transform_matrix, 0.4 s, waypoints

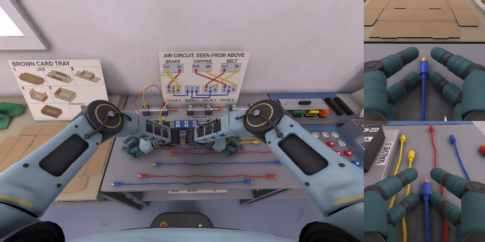R 436 -255 29, 1 -94 -34, -100 0 0, 14, tips 19 -16 131, 19 15 132, -19 16 131, -19 -15 131. L 429 249 27, -1 94 -34, 100 1 0, 14, tips 19 15 131, 19 -14 131, -19 -14 131, -19 14 131. Base. Head 0 53. Camera 129 0 625, 60 0 -80, 0 -100 0
right matrix: -0.002 -1.000 0.006 0.436 -0.342 -0.004 -0.940 -0.255 0.940 -0.004 -0.342 0.029; gripper: 0.014; thumb: 0.019 -0.016 0.131; index: 0.019 0.015 0.132; middle: -0.019 0.016 0.131; ring: -0.019 -0.015 0.131
left matrix: -0.002 1.000 -0.012 0.429 0.338 0.012 0.941 0.249 0.941 -0.002 -0.338 0.027; gripper: 0.014; thumb: 0.019 0.015 0.131; index: 0.019 -0.014 0.131; middle: -0.019 -0.014 0.131; ring: -0.019 0.014 0.131
base: 0.000 0.000 0.000
head: 0.001 0.925

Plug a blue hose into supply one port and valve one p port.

right matrix: -0.002 -1.000 0.007 0.437 -0.344 -0.006 -0.939 -0.256 0.939 -0.004 -0.344 0.027; gripper: 0.007; thumb: 0.019 -0.010 0.131; index: 0.019 0.009 0.132; middle: -0.019 0.009 0.131; ring: -0.019 -0.009 0.131
left matrix: -0.002 1.000 -0.010 0.429 0.339 0.010 0.941 0.249 0.941 -0.002 -0.339 0.025; gripper: 0.008; thumb: 0.019 0.010 0.131; index: 0.019 -0.010 0.131; middle: -0.019 -0.010 0.132; ring: -0.019 0.011 0.132
head: 0.003 0.923
